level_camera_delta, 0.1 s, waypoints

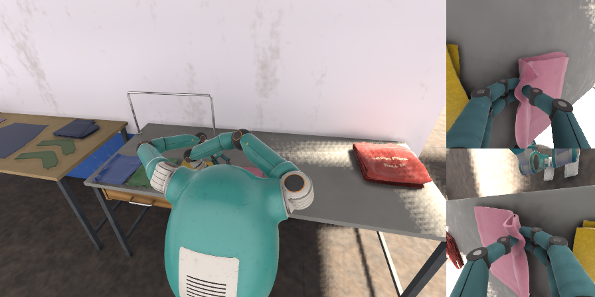R -66 849 904, 57 81 -14, -79 58 20, 0, tips 0 -12 144, 12 6 145, -12 6 146. L -29 850 1073, 57 81 -13, 79 -58 -20, 1, tips 0 10 144, 12 -9 145, -12 -9 146. Base. Camera 1683, -3 55 83, 100 6 0

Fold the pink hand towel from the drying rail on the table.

R501500500500500500499t500506498i500495498m500494498 L501500500500500501499t500493497i500505498m500506498 B500500500
